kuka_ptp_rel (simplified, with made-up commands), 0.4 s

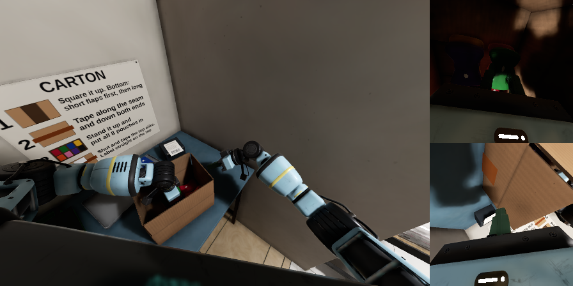R joints 55 7 -51 66 86 -63 -30, 500 94 144, -4 83 -55, -87 24 43, 0. L joints 71 49 -94 113 51 -81 27, 388 257 58, 17 17 -97, 67 71 24, 28. Torso joints 518. Base. Head 9 41. Camera 94 13 650, 74 11 -66, 15 -99 0

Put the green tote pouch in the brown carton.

R: GRIP(0.1)
L: PTP_REL {A1 0.01, A2 0.00, A3 0.02, A4 0.02, A5 0.00, A6 -0.06, A7 0.00}
L: GRIP(65.2)
